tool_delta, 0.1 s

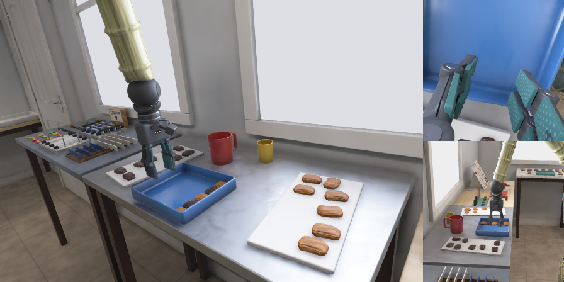R -193 312 731, 1 100 1, -74 1 -67, 50. Base. Camera 391, -4 32 95, 99 12 0

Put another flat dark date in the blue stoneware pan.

R452510501500499503500 B500500500
